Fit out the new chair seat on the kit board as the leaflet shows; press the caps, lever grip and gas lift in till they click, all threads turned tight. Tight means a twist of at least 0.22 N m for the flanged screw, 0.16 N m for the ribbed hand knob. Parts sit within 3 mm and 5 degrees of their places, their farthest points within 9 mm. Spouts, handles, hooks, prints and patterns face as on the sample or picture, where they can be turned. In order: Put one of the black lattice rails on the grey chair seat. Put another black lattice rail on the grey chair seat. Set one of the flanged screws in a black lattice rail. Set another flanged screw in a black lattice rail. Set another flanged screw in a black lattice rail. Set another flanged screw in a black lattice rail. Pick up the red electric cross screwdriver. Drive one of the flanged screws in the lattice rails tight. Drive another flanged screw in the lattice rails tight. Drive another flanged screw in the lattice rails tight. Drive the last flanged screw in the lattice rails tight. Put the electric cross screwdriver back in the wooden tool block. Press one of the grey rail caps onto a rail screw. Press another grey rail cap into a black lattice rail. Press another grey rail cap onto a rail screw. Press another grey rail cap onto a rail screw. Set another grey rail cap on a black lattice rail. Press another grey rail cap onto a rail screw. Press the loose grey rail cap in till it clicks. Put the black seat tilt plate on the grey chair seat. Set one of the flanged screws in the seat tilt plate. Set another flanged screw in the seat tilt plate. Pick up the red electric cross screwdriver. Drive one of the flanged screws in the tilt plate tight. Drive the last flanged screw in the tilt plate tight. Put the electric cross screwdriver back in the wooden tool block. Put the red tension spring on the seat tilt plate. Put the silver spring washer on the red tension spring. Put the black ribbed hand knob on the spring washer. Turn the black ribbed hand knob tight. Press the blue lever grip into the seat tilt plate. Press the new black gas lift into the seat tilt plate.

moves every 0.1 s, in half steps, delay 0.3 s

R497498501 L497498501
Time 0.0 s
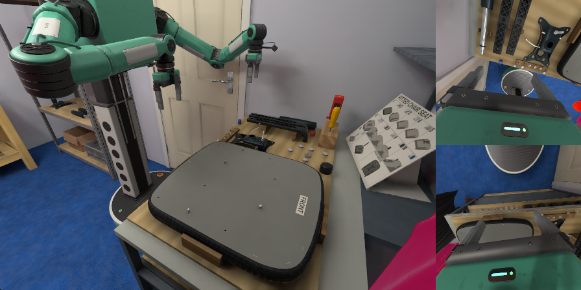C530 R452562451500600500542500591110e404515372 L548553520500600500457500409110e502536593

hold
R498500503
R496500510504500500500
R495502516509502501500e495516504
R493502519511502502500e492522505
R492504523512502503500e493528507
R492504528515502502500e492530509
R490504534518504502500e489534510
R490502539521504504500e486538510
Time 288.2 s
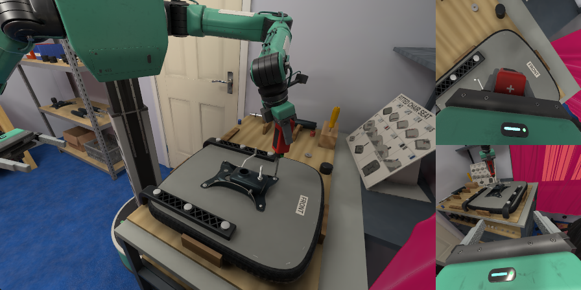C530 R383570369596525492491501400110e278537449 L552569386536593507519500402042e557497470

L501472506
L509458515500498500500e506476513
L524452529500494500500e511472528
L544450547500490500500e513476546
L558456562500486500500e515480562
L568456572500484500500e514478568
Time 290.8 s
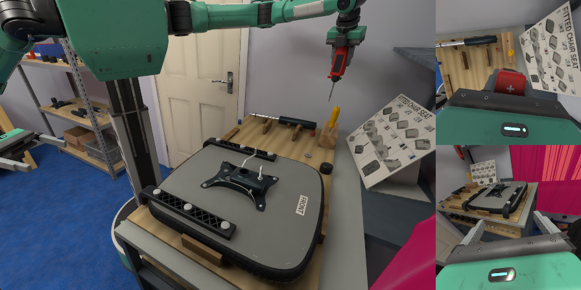C530 R383570369596525492491501400110e278537449 L624526461526593525568500427042e558481525

L563534568500486500500
L556554561500488500500
L547572549501490498500
L536588537499492497500
L523594527499494497500
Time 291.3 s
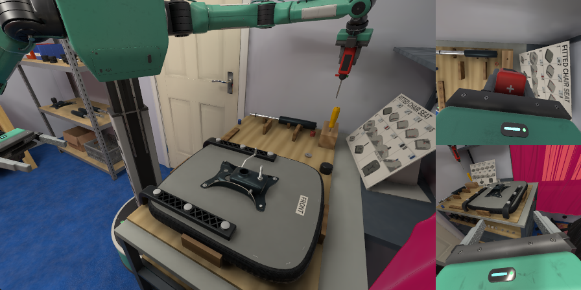C530 R383570369596525492491501400110e278537448 L643530481522593529578501438042e558482524

L511600516
L503598507500498500500e504530472
L499570502
L497536498
L496512500
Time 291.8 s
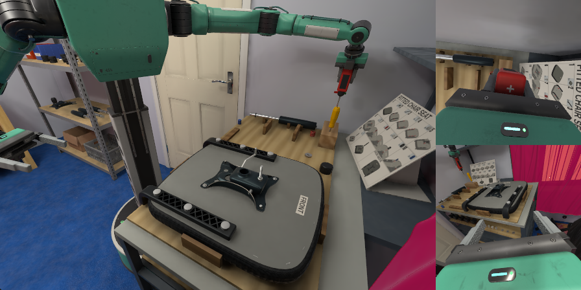C530 R383570369596525492491501400110e278537448 L652554491520593530583500444042e559490519

hold
hold
hold
hold
hold
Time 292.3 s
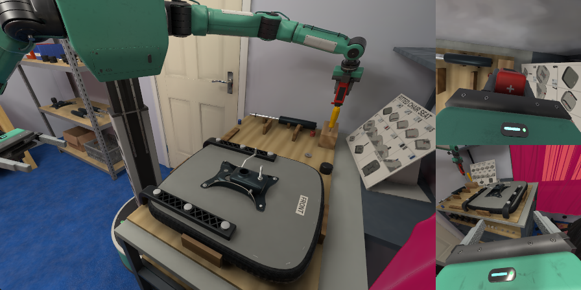C530 R383570369596525492491501400110e278537449 L652565491520593530583500444042e560493515

L494494498
hold
hold
L496494500
hold
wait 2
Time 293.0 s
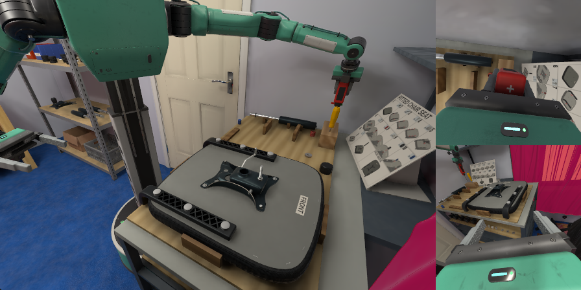C530 R383570369596525492491501400110e278537449 L652565491520593530583500444042e560493516

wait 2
L496502500500502500500
L496510500500504500500
L496518500
L497522501
L497532501
L496540500
L496548500
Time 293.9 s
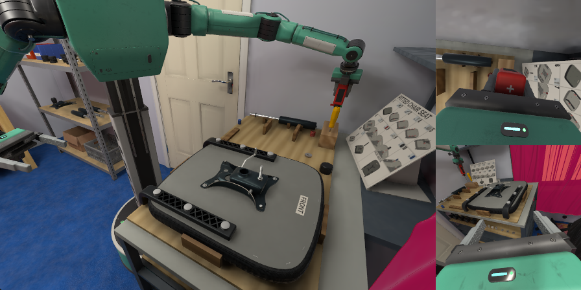C530 R383570369596525492491501400110e278537449 L652568490520593530582501443042e560494515

L497552501
L496542500
L496526500
L494508501
hold
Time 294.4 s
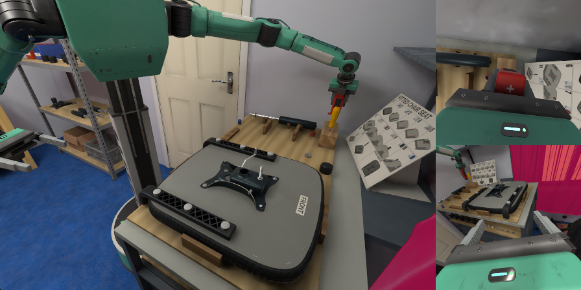C530 R383570369596525492491501400110e278537449 L652581490520593530582501443042e560501511

L497496501
hold
hold
L497498501500500500512
hold
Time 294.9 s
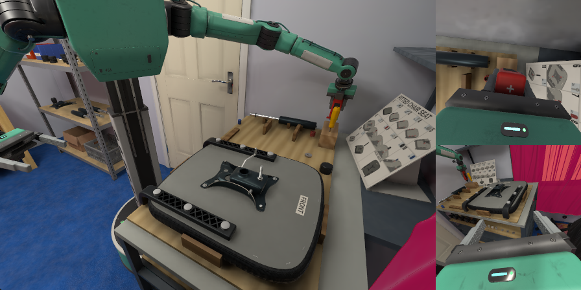C530 R383570369596525492491501400110e278537449 L652585490520593529582500443042e560503509

hold
hold
L497492501
L497472501
L497450501
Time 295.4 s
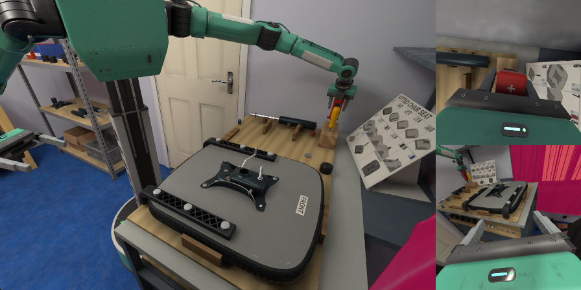C530 R383570369596525492491501400110e278537449 L652585490520593530582501443054e560503509

L496428502e499460528
L494418501501502498500e499454532
L487414501501510498500
L478422501504520498500
L470448502505530496500
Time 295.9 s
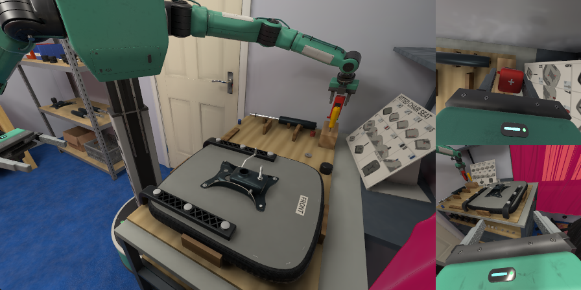C530 R383570369596525492491501400110e278537449 L652576490520593530582500443054e560498513

L466476502506534494500
L465496504507536493500
L464506501506538494500
L464514501504538493500
L464520501504538493500
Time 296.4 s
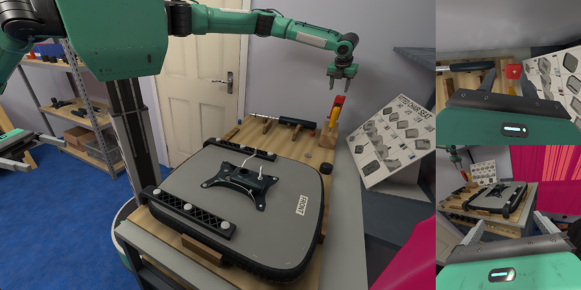C530 R383570369596525492491501400110e278537448 L647561491529591528569500427054e557490529

L462536500503538492500
L463552498503536492500
L467576500503532492500
L471594501502528494500
L477604499500522496500
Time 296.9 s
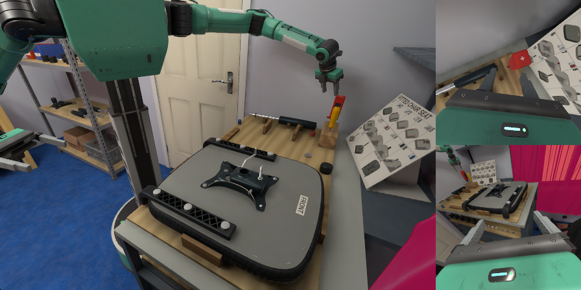C530 R383570369596525492491501400110e278537448 L638566491544588519540500408054e551489543

L484604499499516497500
L489604498501510498500e521524456
L493598500e519528451
L497568498
L495542504
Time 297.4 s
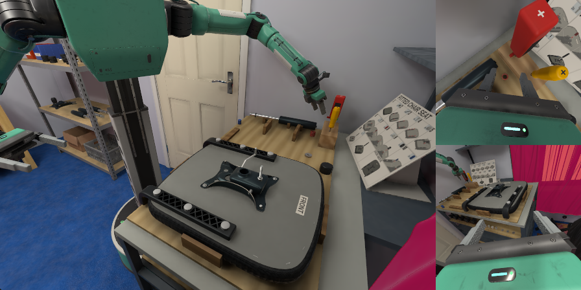C530 R383570369596525492491501400110e278537448 L631591490552585509518500402054e551493543

L497514501498500499500
hold
hold
hold
hold
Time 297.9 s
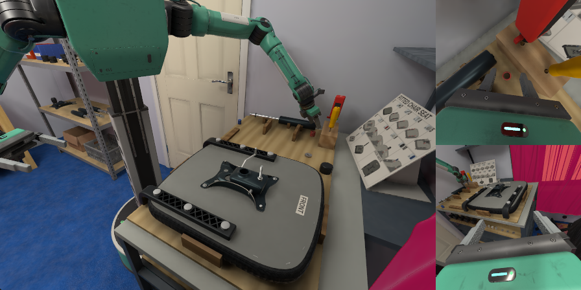C530 R383570369596525492491501400110e278537448 L631608490552585509516500401054e554498535

hold
L499496502
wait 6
L497496501500500500486
hold
hold
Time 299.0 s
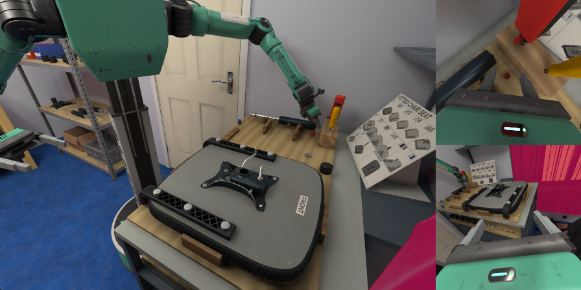C530 R383570369596525492491501400110e278537448 L631608490552585508516500401054e554498535

L499498502
L497506501
L497522501
L497534501
L496542502
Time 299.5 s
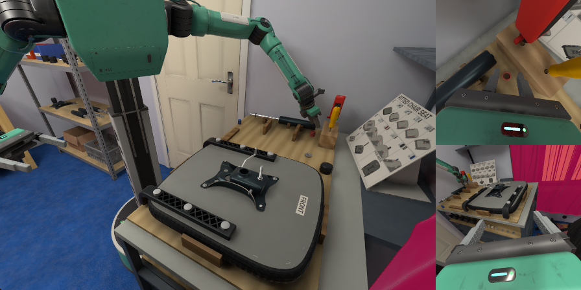C530 R383570369596525492491501400110e278537448 L631608491552585508516500401040e554498535

L497538501
L497530501
L497516501
hold
L497498501
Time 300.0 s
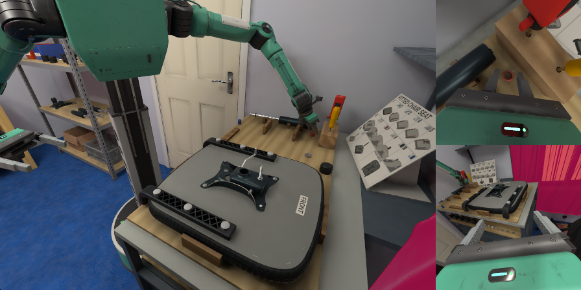C530 R383570369596525492491501400110e278537448 L631618491552585508516500401040e555503530

hold
hold
L498496499500500500460
hold
hold
hold
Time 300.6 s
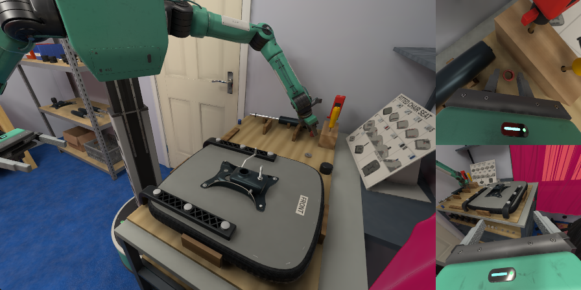C530 R383570369596525492491501400110e278537448 L631620491552585508516500401040e555504529

L497492501
L497482501
L492470495
L481460481
L465456461
L449460442e501482506
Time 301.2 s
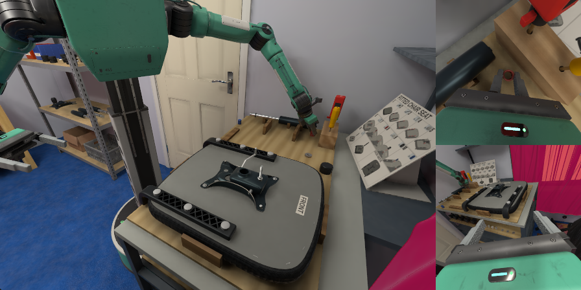C530 R383570369596525492491501400110e278537448 L631618490552585508516500401025e555504529

L438466430e503486495
L432468421e506492487
L429468417
L430470420
L430470420
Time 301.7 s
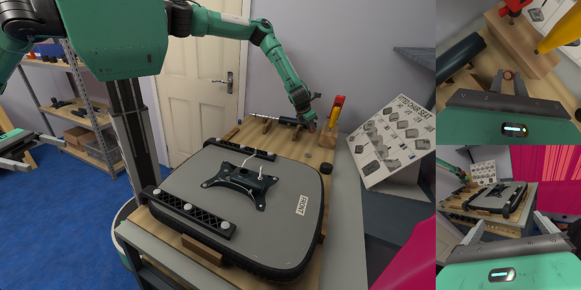C530 R383570369596525492491501400110e278537448 L621609479552585508516500401025e555499532

L430470420
L429468417e511502460
L431468418e512502451
L430468420e512504448
L430470420e510506443
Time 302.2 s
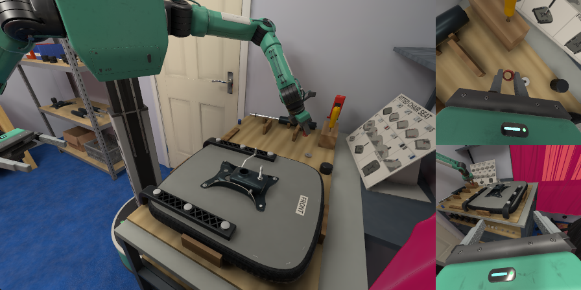C530 R383570369596525492491501400110e278537448 L603601457552585508516500401025e557500526

L430470420
L431470418
L430470420
L430470420e504506427
L430470420e501504420
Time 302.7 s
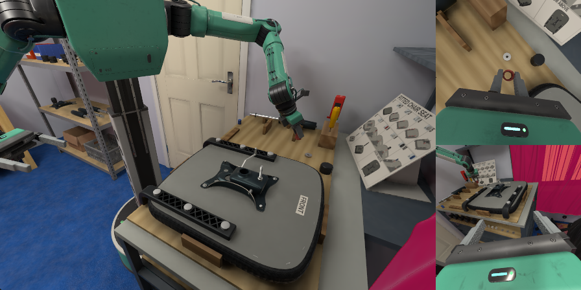C530 R383570369596525492491501400110e278537448 L585593436552585508516500401025e560501513

L432470421e498504418
L430468420e493508417
L432468421e490506415
L432470421e485506412
L432470421e480506409
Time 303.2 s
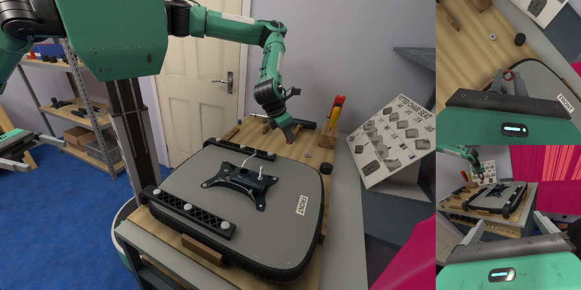C530 R383570369596525492491501400110e278537448 L567585414553585508516500401025e560503493

L430470420e475504408
L432470421e473498412
L433470422
L434472425
L444484436
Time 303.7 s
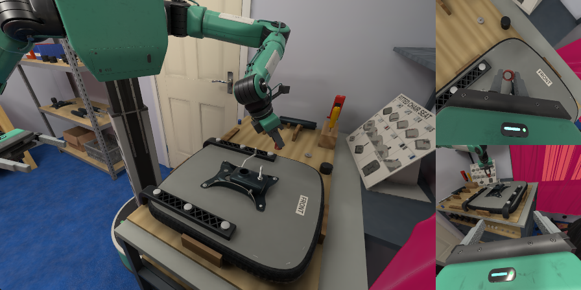C530 R383570369596525492491501400110e278537449 L551578395553585509516500401025e556504470

L460504455
L476520475e479508466
L491526492e490510486
L500520500e494510494
hold
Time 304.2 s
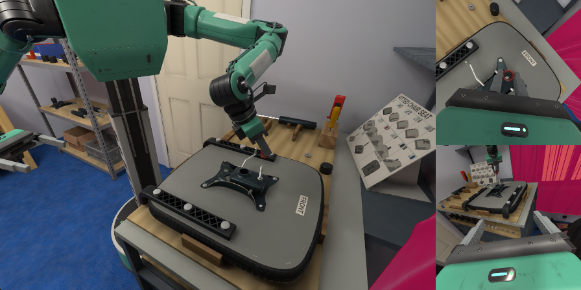C530 R383570369596525492491502400110e278537449 L535573376553585509516500401025e548505451

hold
hold
hold
hold
L501500506
hold
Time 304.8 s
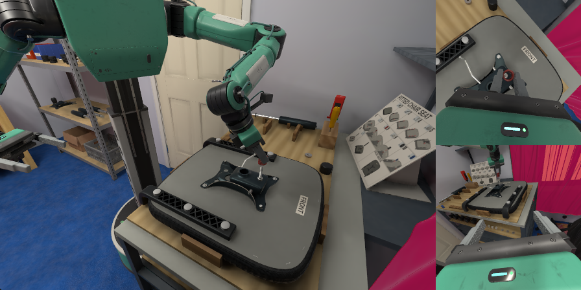C530 R383570369596525492491502400110e278537449 L533578373553585508516500401025e546507449

hold
hold
L501498503
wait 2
L501504503
L501510503
L499524502
L499536502
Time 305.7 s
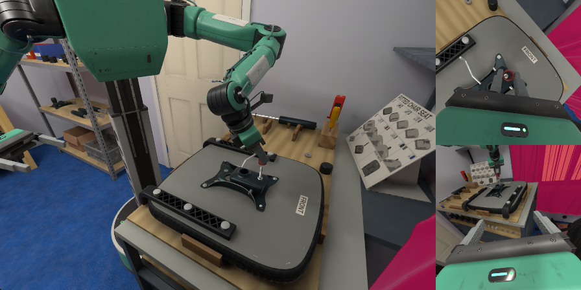C530 R383570369596525492491501400110e278537449 L534578374553585508516500401025e547507449

L501544503
L501546503
L499544502
L498540503e490516494
L498524503
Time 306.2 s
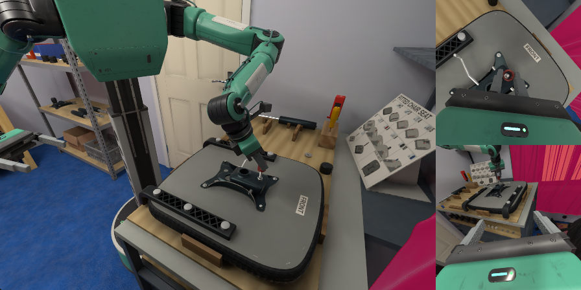C530 R383570369596525492491502400110e278537449 L534585374553585509516500401025e545511449

hold
hold
hold
L501500503500500500520
hold
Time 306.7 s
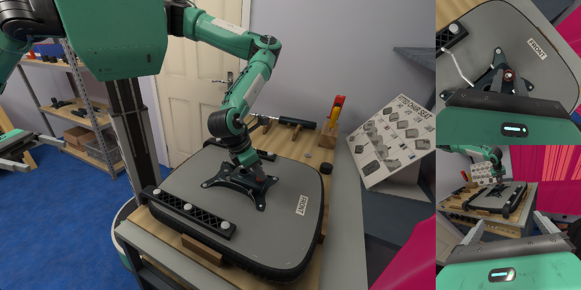C530 R383570369596525492491501400110e278537449 L533594374553585508516500401025e543515448

hold
hold
L501494503
L501480503
L502464504
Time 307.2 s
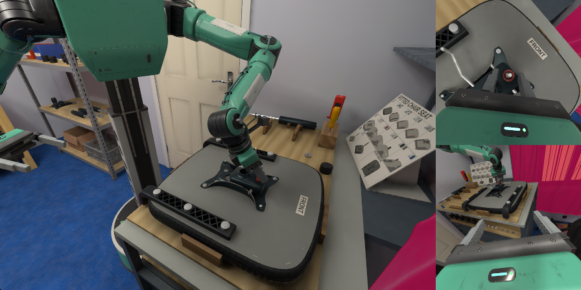C530 R383570369596525492491502400110e278537449 L533594374553585508516500401045e543515448

L511454512499500502500
L523456524500500504500
L541476540499500509500e534476550
L556500554497500512500
L567514566498500515500
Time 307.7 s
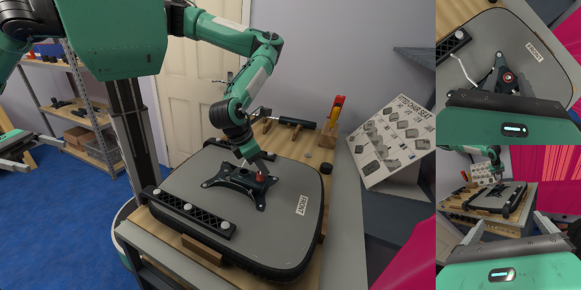C530 R383570369596525492491502400110e278537449 L534588374552585508516500401045e545512450

L571520571498500515500
L573524572498500515500e530494588
L571524571497498517500e525490584
L570522568497498517500
L571524571499500516500
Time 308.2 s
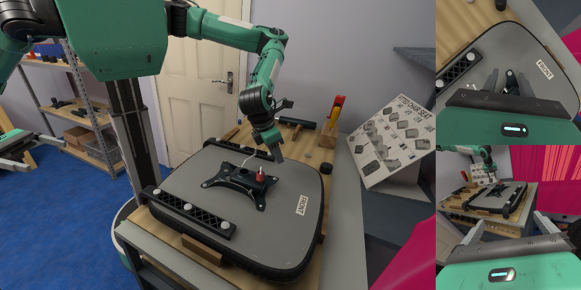C530 R383570369596525492491501400110e278537449 L549587388543590506515500401045e555509469

L571524571498500515500
L571522571498500515500
L570522568498500515500e505490560
L570522568497500517500
L569522567497500517500
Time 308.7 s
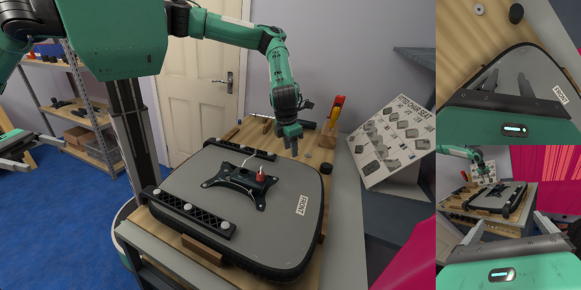C530 R383570369596525492491501400110e278537449 L569595408527596504516500401045e559508491

L569522570498500515500
L569520570498500515500
L569522570498500515500
L565522565498500515500e497500519
L560524559499500513500
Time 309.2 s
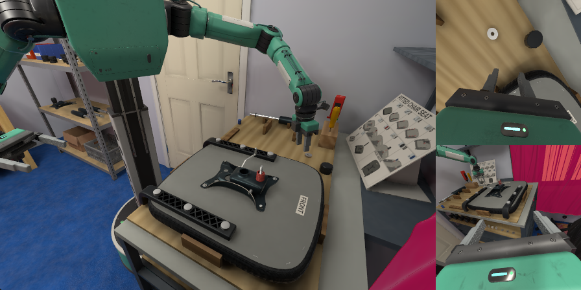C530 R383570369596525492491501400110e278537449 L588602426513599502516500401045e559507506

L547528546499500509500
L532536532498500506500
L514534516
L501526506
L497514501
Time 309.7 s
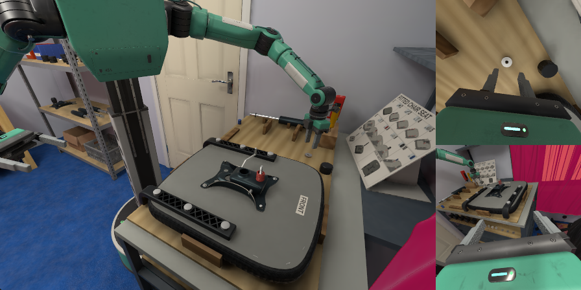C530 R383570369596525492491501400110e278537448 L603609441500600500516500401045e558509510

hold
hold
hold
hold
hold
L497496498
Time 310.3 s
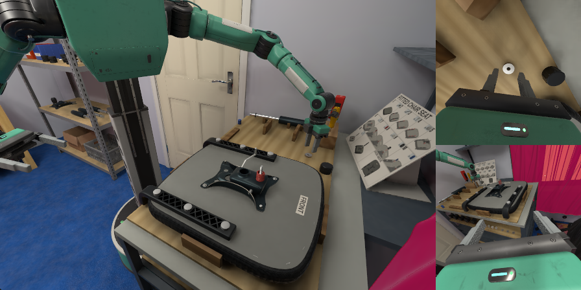C530 R383570369596525492491501400110e278537449 L605614442500600500516500401045e558512508

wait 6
L497510501
L496524502
L496532502
L499532502
L500526500
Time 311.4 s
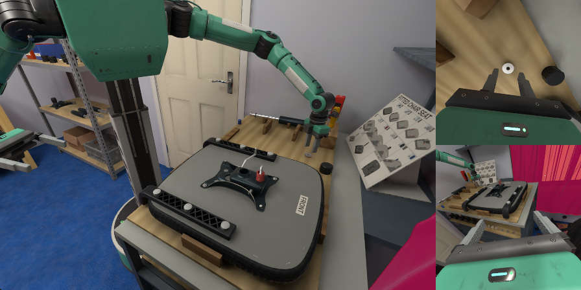C530 R383570369596525492491501400110e278537449 L604615442500600500516500401045e558512507

L497520501
hold
hold
L499498502
hold
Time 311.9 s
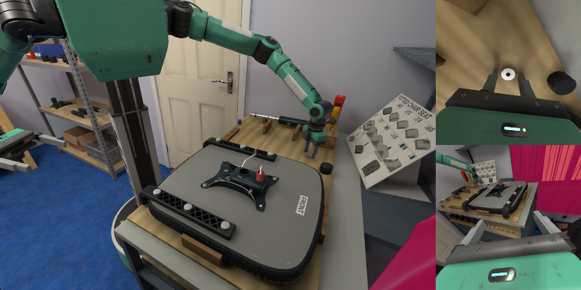C530 R383570369596525492491501400110e278537449 L604623442500600500516500401045e557517504

L497498501500500500460
L497498501500500500460
L497498501500500500460
hold
L499496502
L499490502
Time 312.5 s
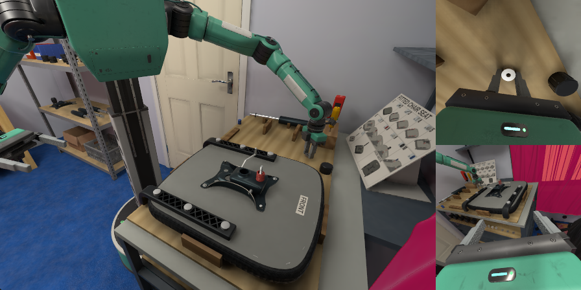C530 R383570369596525492491501400110e278537449 L604623442500600500516500401029e557517504

L497480498
L486464489
L474452477e508470505
L455450459
L438452444
L431456437
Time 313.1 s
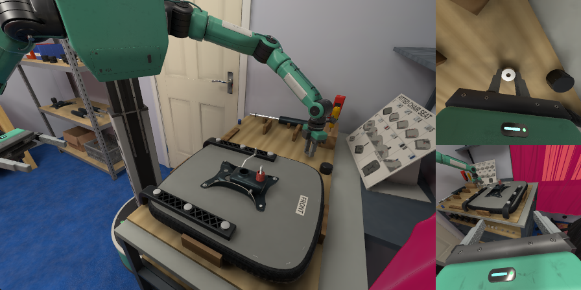C530 R383570369596525492491501400110e278537449 L603620441499600500516500401029e557515506

L429456433
L426458434
L427458435e505488470
L429456433e505488463
L427456432e502490459
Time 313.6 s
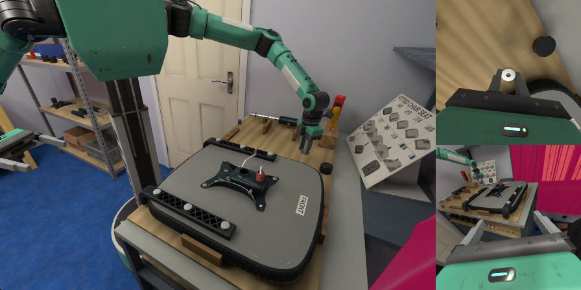C530 R383570369596525492491501400110e278537449 L589608427500600500516500401029e559510504

L427456432
L429458433
L427456435
L427458435
L427456435e495490440
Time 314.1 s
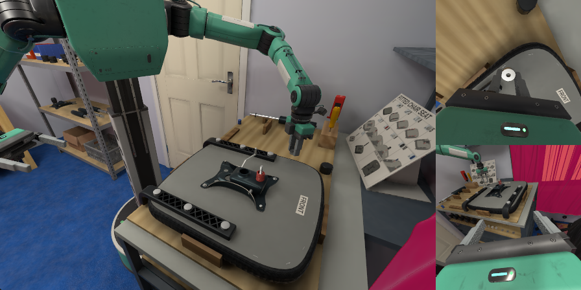C530 R383570369596525492491501400110e278537449 L570597409500600500516500401029e559507495

L429458433e493488436
L427456432e490490434
L427458435e485496434
L429460436e483492433
L435466442
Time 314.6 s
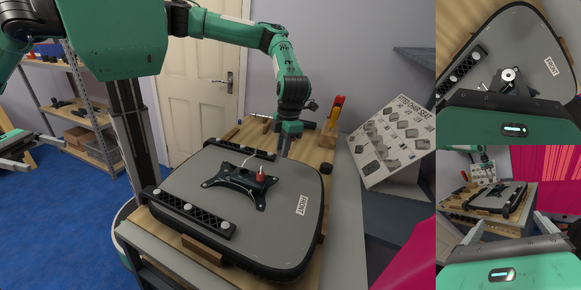C530 R383570369596525492491501400110e278537449 L552586392501600500516500401029e558506481

L451486455
L467504470
L482520487
L494522498
L500516504
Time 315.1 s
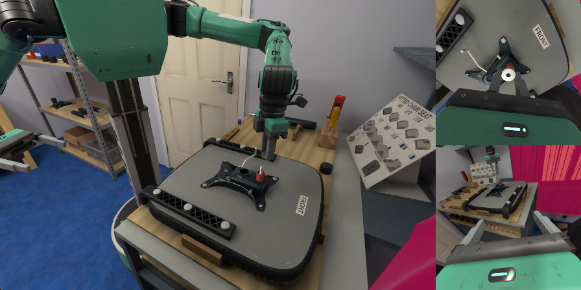C530 R383570369596525492491502400110e278537449 L535578375501600500516500401029e554504465

hold
hold
hold
hold
hold
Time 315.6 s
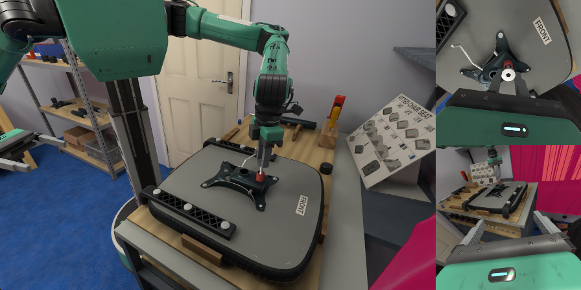C530 R383570369596525492491501400110e278537449 L533582374500600500516500401029e553507462

L501498503
hold
L501498503
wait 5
L499504502
L498508503
L498510503
L499510502
L499510502
L499510502
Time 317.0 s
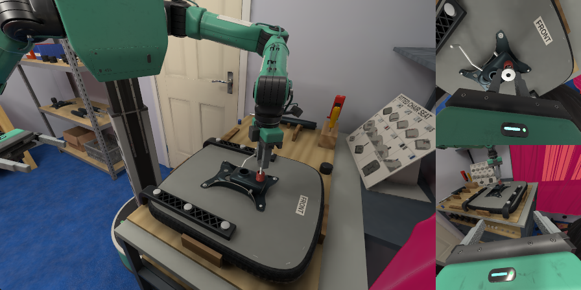C530 R383570369596525492491501400110e278537449 L532583374500600500516500401029e553508462

hold
hold
hold
L499506502
L499516502
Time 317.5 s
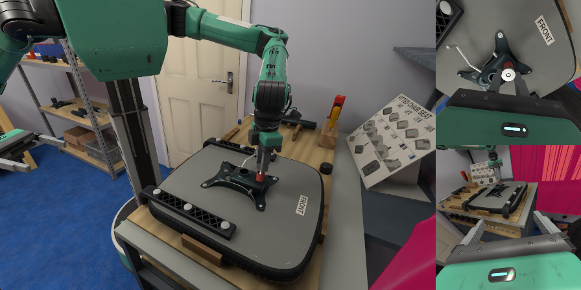C530 R383570369596525492491501400110e278537449 L532586374500600500516500401029e552509462

L499522502
L501518503
L501510503
hold
hold
hold
